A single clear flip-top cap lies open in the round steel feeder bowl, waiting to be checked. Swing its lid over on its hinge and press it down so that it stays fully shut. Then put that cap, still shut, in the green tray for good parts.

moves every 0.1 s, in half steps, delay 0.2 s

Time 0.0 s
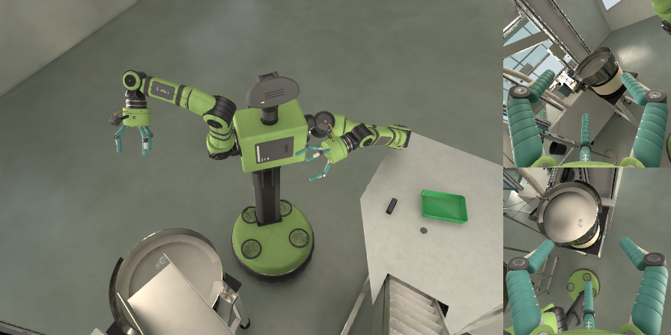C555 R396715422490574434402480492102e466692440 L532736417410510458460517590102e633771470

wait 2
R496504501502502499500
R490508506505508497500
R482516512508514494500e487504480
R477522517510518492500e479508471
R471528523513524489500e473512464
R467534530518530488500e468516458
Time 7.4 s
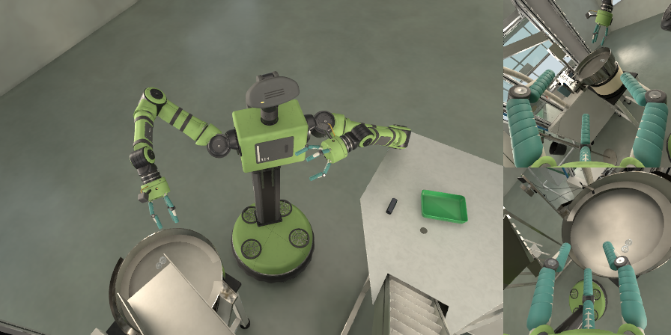C555 R415756377523564427409486460048e397719488 L532736417410510458460517590102e633771470

R456546434552534520500e520446356
R451554435564526515500e495486335
R456564442569522504500e481522327
R459570454569520498500e486542332
R470572467564518493500e500548347
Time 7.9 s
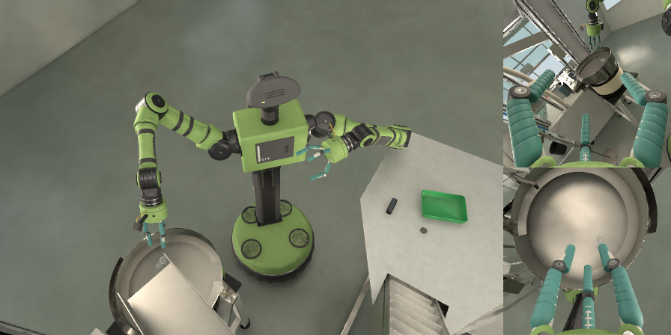C555 R405767363494590456404484479042e401709457 L532736417410510458460517590102e633771471

R479570478557514489500e518544364
R489558489545510487500
R497542495530506489500
R500522500514504494500
R499508502505502497500
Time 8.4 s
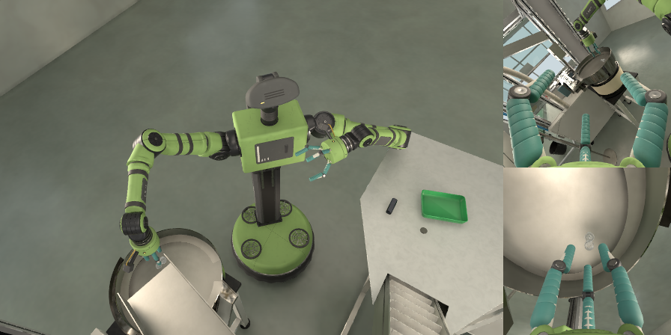C555 R401781358499600498401499486042e404718429 L532736417410510458460517590102e633771470

hold
hold
hold
R501506502
R500512506
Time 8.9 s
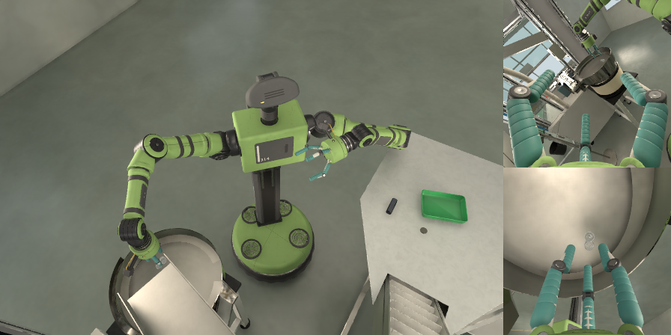C555 R401782358501600500401501487042e405719428 L532736417410510458460517590102e633771470

R502522515499502502500
R504530522
R507538527
R507542527500502500500
R504542522
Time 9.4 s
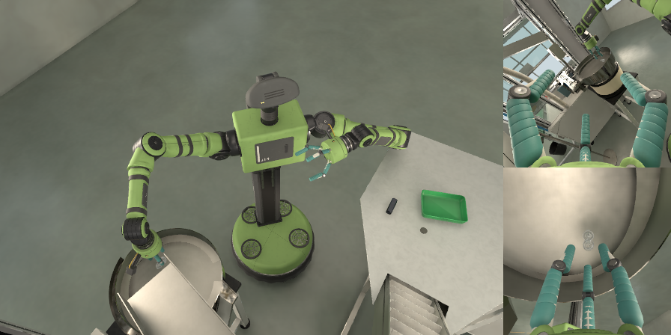C555 R401787361500600499401500488042e402719431 L532736417410510458460517590102e633771470

R503538513502502501500
R502532507
R501524502
R500518500
R500512500
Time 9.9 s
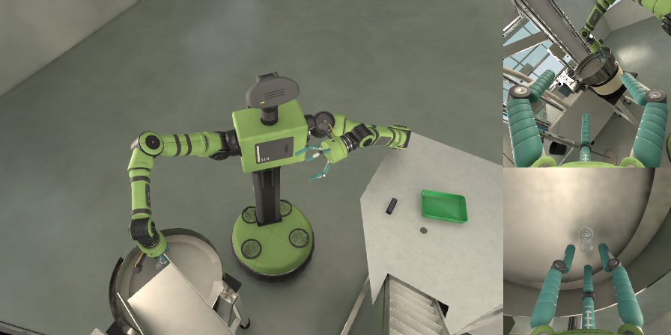C555 R402795364499600500401499489042e400720432 L532736417410510458460517590102e633771470

hold
hold
hold
R500500500500500500482
hold
hold
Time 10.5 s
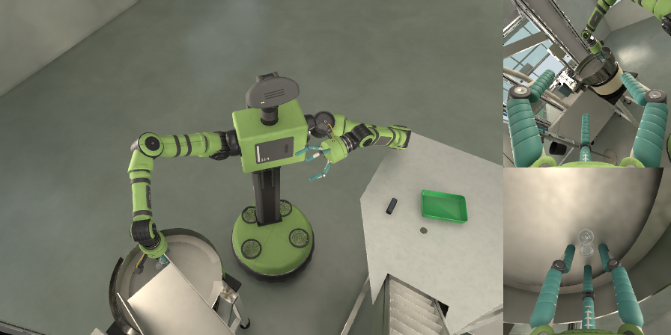C555 R402797364499600500401499489042e400721432 L532736417410510458460517590102e633771470

hold
hold
R500500500500500500494
hold
hold
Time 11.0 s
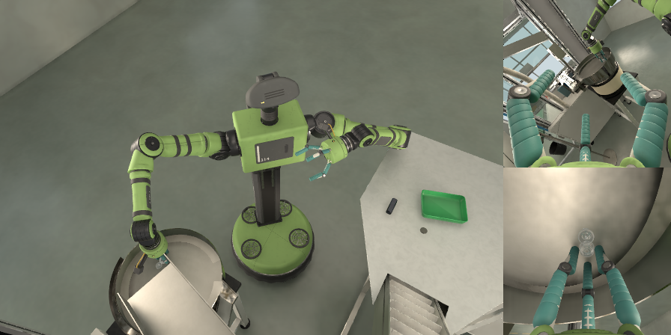C555 R402797364499600500401499489029e400721432 L532736417410510458460517590102e633771470

R502488501496500501500 L503500497504498499496
R504472501491498504500 L506500491509496498486
R510448501478492511500 L513498483519490497500
R519428499469488516500 L519498476528486497486
R534410497454484525500e502454585 L527496470536480495500
R547400494447480529500e500464591 L532496467541478495481
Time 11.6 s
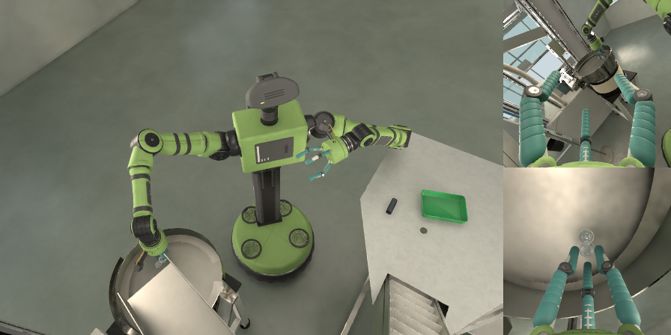C555 R403791364496600492401495486029e400716439 L533736415411514456457510590085e633768469

R565400491444472530500e494480583 L534494466543474495500
R578404486447464529500e491494564 L536494466543474495483
R594412482455454527500e494496544 L537492464542472497500
R606420483463446523500 L535492464542470497490
R618430485471438521500 L531496463542468499500
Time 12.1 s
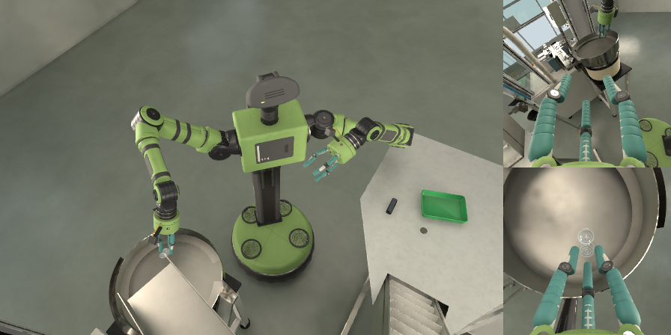C555 R416769363481585450410465475029e399711455 L541735408421533448441484579046e631761464

R625438489474434520500 L526500464540468498500
R633446493476430518500 L516506463539468500500
R636452496479428517500 L506512464537468500500
R637460500481426516500 L496516468535468501500
R635468506484426512500 L491518473529472500500
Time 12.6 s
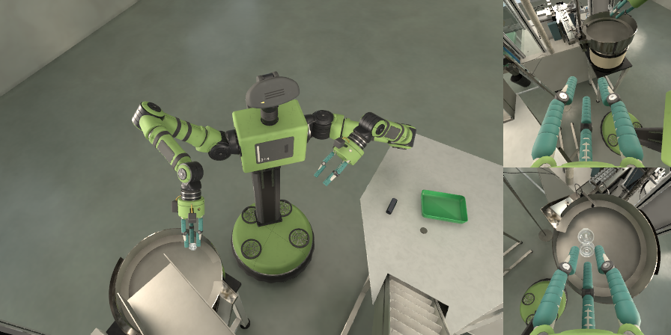C555 R444754360500568427438443446029e401710456 L547735399434551444425462554039e628753455

R636474512487426511500 L491514481521478499500
R634478518489424511500 L493510488515486500500
R634480526489424511500
R634482534489424509500
R632486542488424507500 L500500500
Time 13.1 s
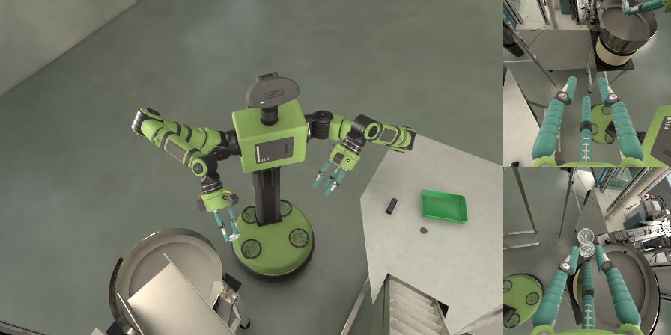C555 R475747363535562430482431430029e402711447 L545738394444562444417454531039e624749450

R628490549488424507500
R624492556486424505500
R617494565486428505500
R606496566487436503500
R590496564489448501500
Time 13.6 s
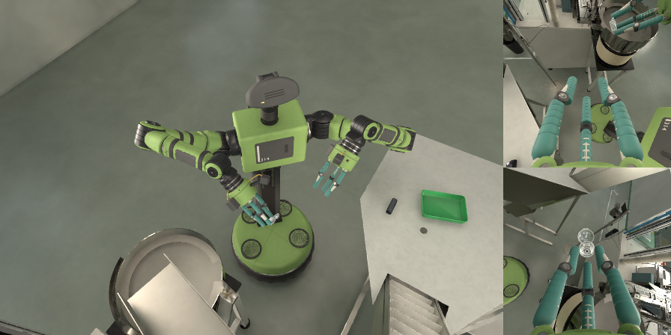C555 R504744374566559454527424441029e406713433 L545738394445562444417453531039e624749449

R567498551494464500500
R544500537496478499500
R520502518
R506500508
R500500500
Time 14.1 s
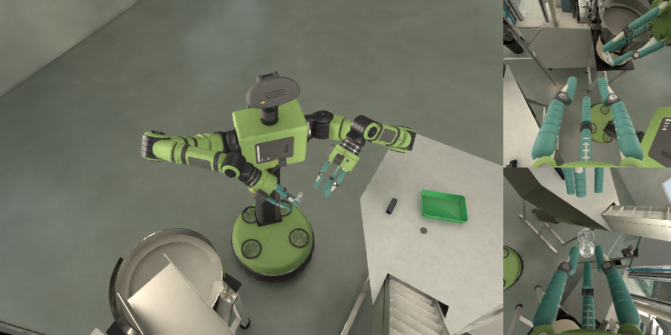C555 R521743387577557472544421458029e411713426 L546738394444562444417453531039e624749449

hold
hold
L493506496
L486510490498498501500
L477516485
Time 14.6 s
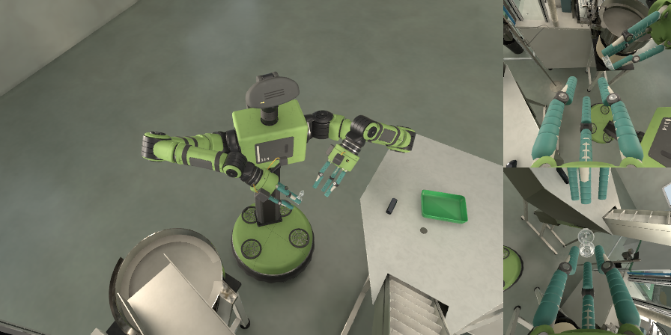C555 R521743387578557473544420458029e411713426 L545738394444562444417453531039e624749449

L476518481
L474518482
L475514485
L475506491
L473496499
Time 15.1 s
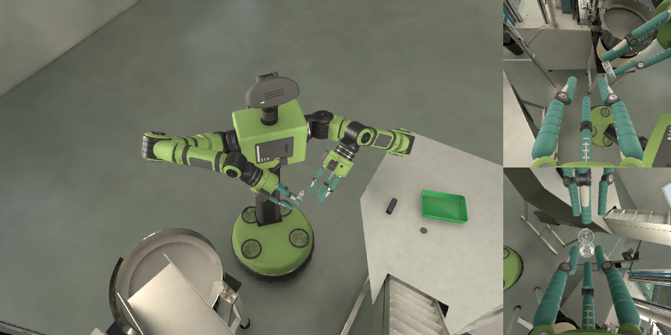C555 R521743387578557473544421458029e411713426 L540742390445561443417453531039e622750446

L472486505
L469482506
L470484504
L470490502
L473496499
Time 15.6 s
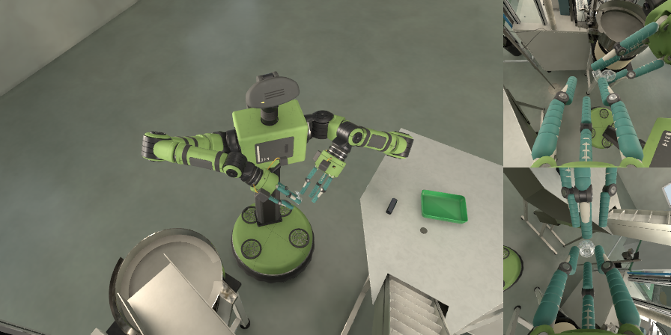C555 R521743387578557473544420458029e411713426 L533740391445561443417453531039e618747441

L475502493
L478508488
L479512486
L483514487
L486512490
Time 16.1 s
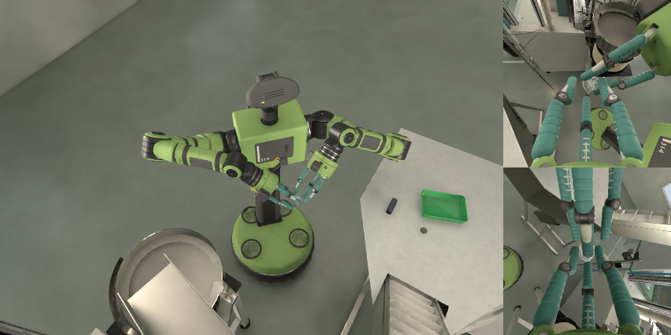C555 R521743387578557473544421458029e411713426 L528740389445561443417453531039e615745437

hold
hold
hold
L500500500500500500493
hold
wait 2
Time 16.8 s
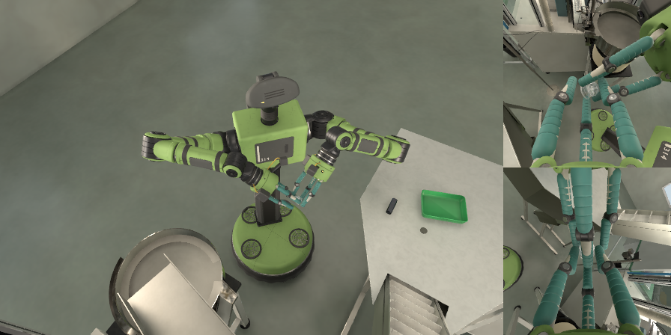C555 R521743387578557473544421458029e411713426 L526742388445561443417453531039e614746436

hold
hold
hold
hold
L500498500500500500490
L500498500500500500490
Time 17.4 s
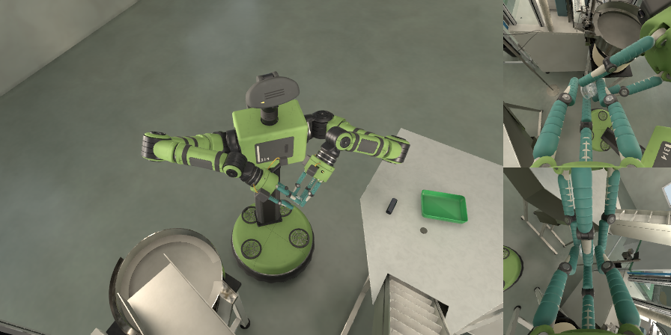C555 R521743387578557473544420458029e411713426 L526742388445561443417453531032e614746436

L500498500500500500490
L500498500500500500490
L500498500500500500490
L500498500500500500490
hold
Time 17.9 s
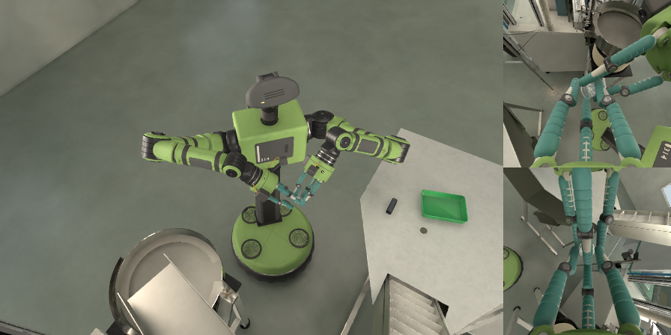C555 R521743387578557473544420458029e411713426 L526742388445561444417453531027e614746436

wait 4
L499498502
hold
hold
R500504500499500502522
hold
L499498502500500500490
hold
R500498500
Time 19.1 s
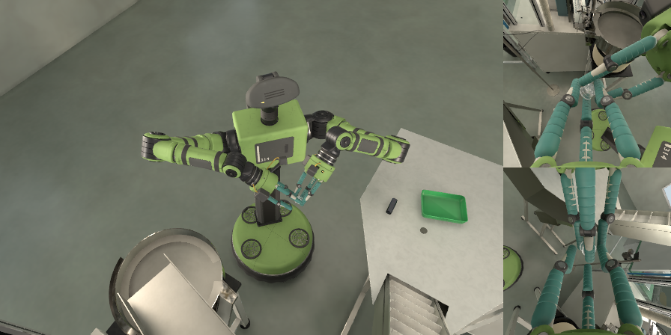C555 R521743387578557473544420459050e411714426 L526741388445561443417453531024e614745436

R494494500
R484488504 L506500500
R473480509500502500500 L519500499
R458476511502504501503 L543502495501492502500
R445472510502508501503 L571502490505484505500
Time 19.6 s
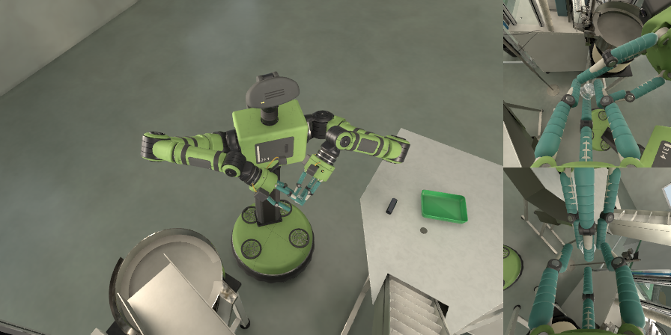C555 R519742388577557473544420459051e409714428 L527741388445561443417453531024e614746436

R434474505500512500506 L598504481508470508500
R427478501500518500500 L620504470511458511500
R424484496500522500503 L632508463513448514500e543512563
R429488493500522500500 L635512460512440516500
R441492494500520500500 L636516465512438518500
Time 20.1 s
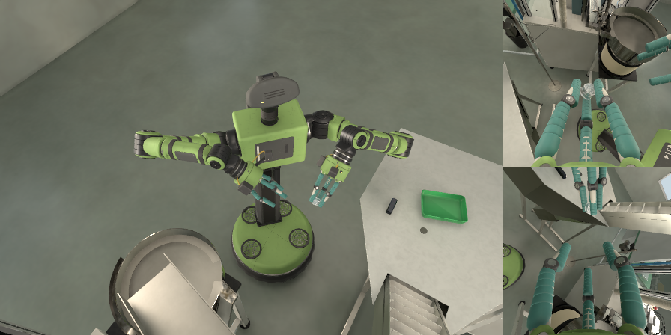C555 R506736389575557466540420455060e399720436 L546742384453561436416447511024e623750448

R458494495500514500500 L635518468511436520500
R476496498499508502500e488514505 L637520475509436519500
L640524482507436521500
L640526488507436521500
R501500498 L639528499504436522500
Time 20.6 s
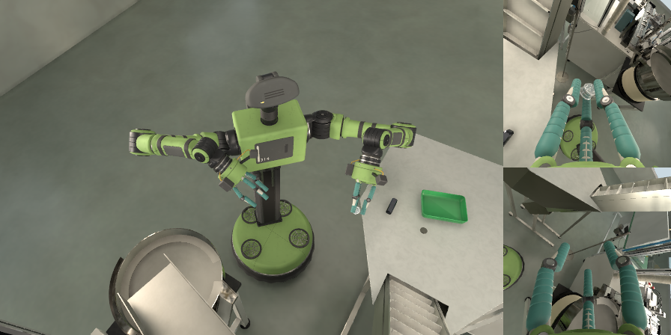C555 R495735388571557458534420450060e394724440 L577746377478562425430436468024e630753461

L637528506502436521500
L635530516501436521500
L634532524501436521500
L633534530501436521500
L631534538498438522500
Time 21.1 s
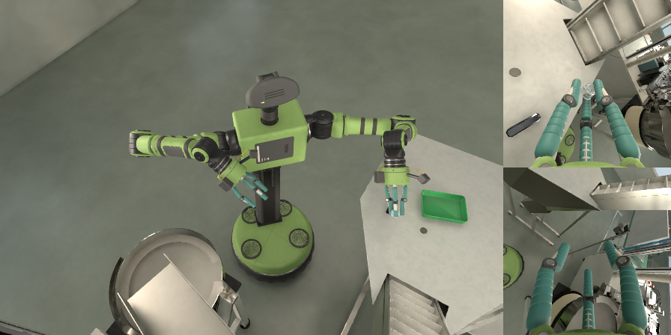C555 R495735387570557458535420450060e394724439 L609752378506562422467428439024e633757474

L627534543494438521500
L625536551492436521500
L621538558493436519500
L612536560493440519500
L601532556491446516500
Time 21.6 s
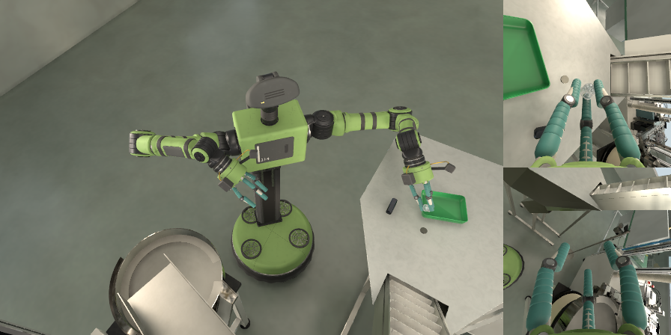C555 R495735387570557458535420450060e394724439 L638760388533563430512424437024e634759488

L581526547492456512500
L555518534495468509500
L532512521498482506500
L514506510499492502500
hold
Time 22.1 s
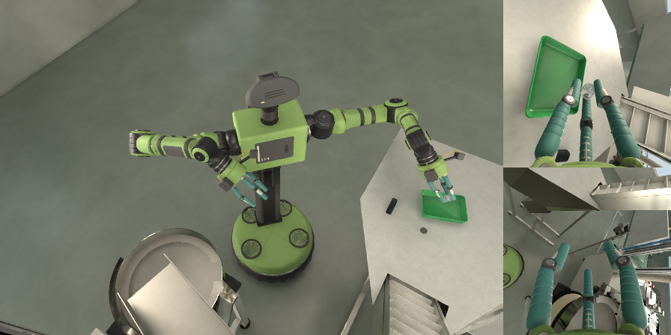C555 R495735388570557458535420450060e394724439 L657767399549564441541423451024e634759496

hold
hold
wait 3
L499500498
hold
hold
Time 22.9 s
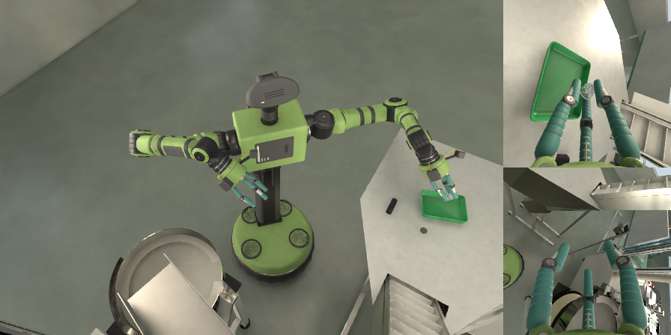C555 R495735387570557458535420450060e394724439 L658767400550564442542423451024e634759496

hold
L502508499
L503516497
L508528494500498500500
L509538490
L511550489
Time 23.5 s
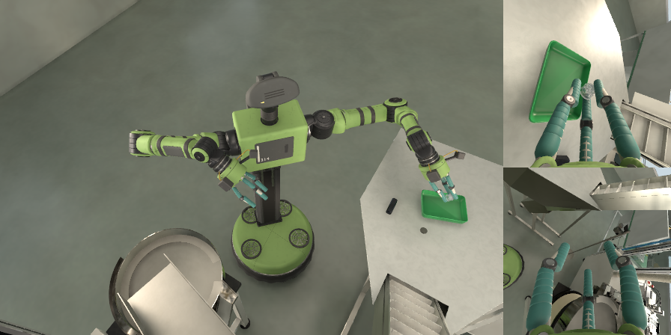C555 R495735387570557458535420450060e394724439 L659769399550564442542424452024e634760496

L509556490
L506550493
L503542497
L501530498
L498522499
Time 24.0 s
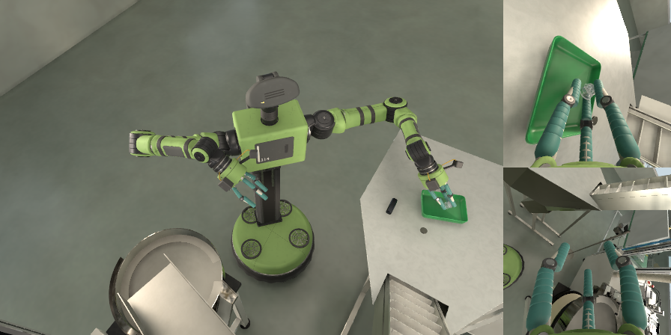C555 R495735387570557458535420450060e394724439 L661780397551564443543423452024e633760498

hold
hold
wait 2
L501504502
L501510502
L502514501
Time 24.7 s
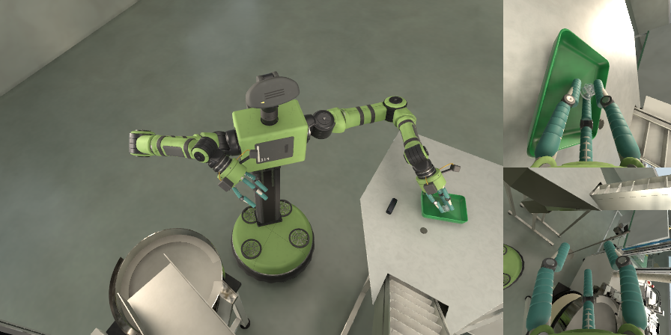C555 R495735387570557458535420450060e394724439 L660783397551564443543423452024e633760498

L500512500
L500510500
L500512500
L500500500
hold
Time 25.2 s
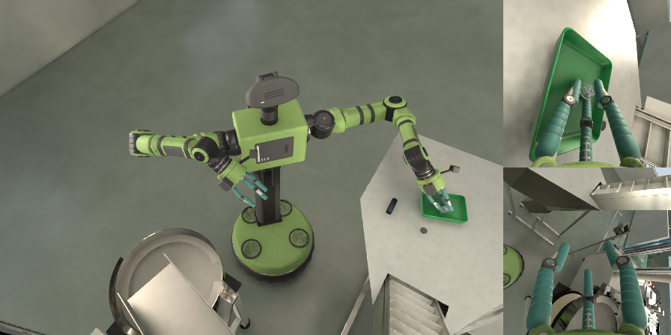C555 R495735387570557458535420450060e394724439 L661785397551564442542423452024e633760499

hold
hold
hold
hold
L500498500
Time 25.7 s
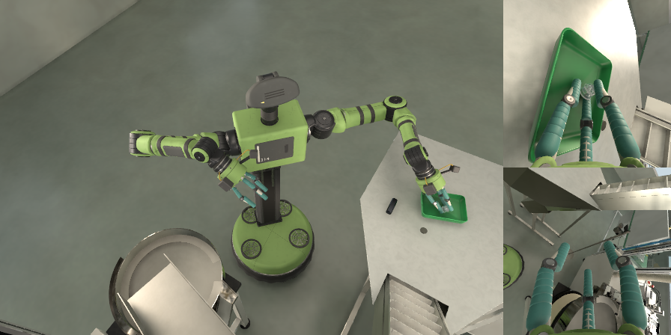C555 R495735387570557458535420450060e394724439 L661785397551564443543423452024e633760499

L500494500500500500510
L500492500500500500504
L500494500500500500514
L500496500
L500494500500500500513
L497490503
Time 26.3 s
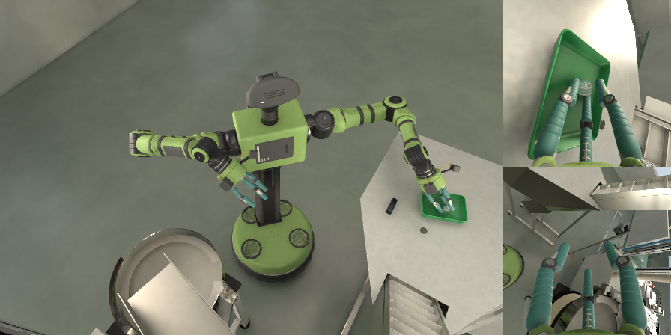C555 R495735387570557458535420450060e394724439 L661784397551564443543424452041e633760499

L494482507
L488470515
L481454524500500500508
L473440532
L467430537500500500510
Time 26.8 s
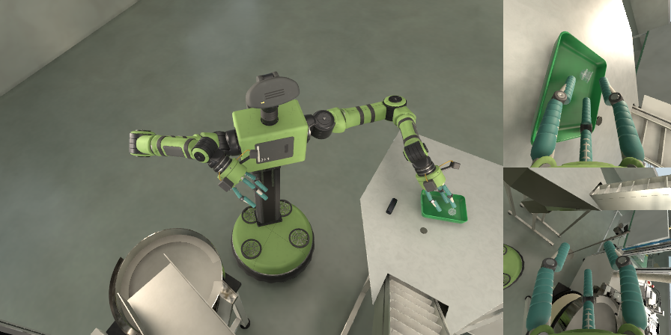C555 R495735387570557458535420450060e394724439 L659779399551564443543424452051e633759500

L467430539
L469434537
L476450527
L485466519
L492482508
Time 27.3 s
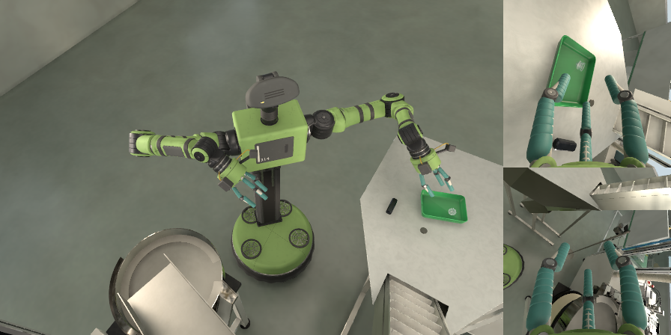C555 R495735387570557458535420450060e394724439 L652764407551564443543423452061e632758502

L497494503500500500503
hold
hold
hold
hold
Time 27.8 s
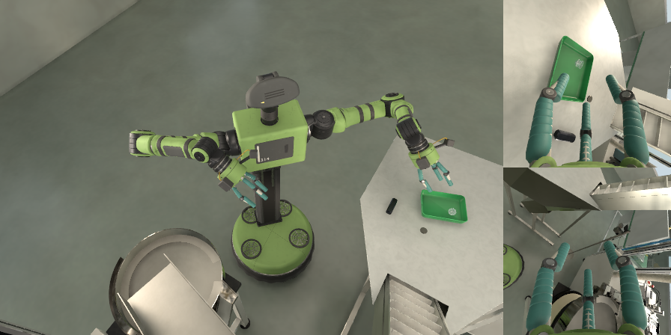C555 R495735387570557458535420450060e394724439 L651762409551564442543423452064e632758502

hold
hold
hold
hold
hold
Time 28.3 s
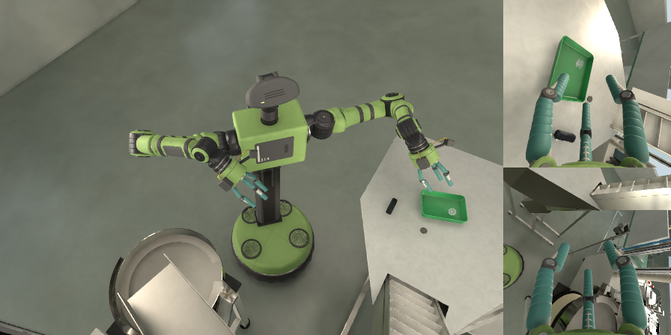C555 R495735387570557458535420450060e394724439 L651762409551564443543423452064e632758502

hold
hold
hold
hold
hold
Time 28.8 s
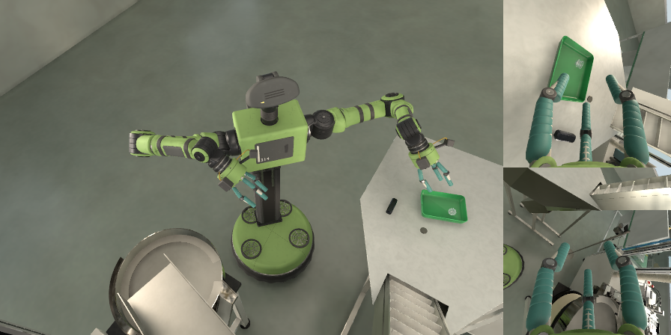C555 R495735387570557458535420450060e394724439 L651762409551564443543423452064e632758502

hold
hold
hold
hold
hold
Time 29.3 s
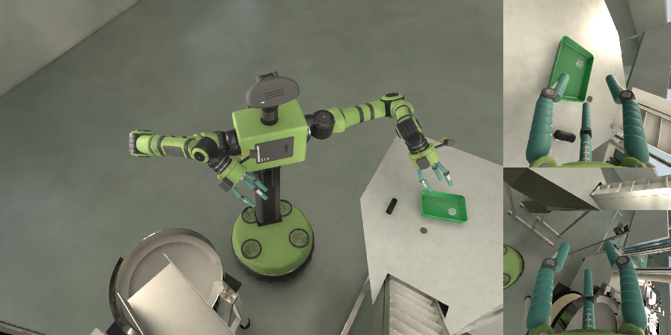C555 R495735387570557458535420450060e394724439 L651762409551564443543423452064e632758502

done
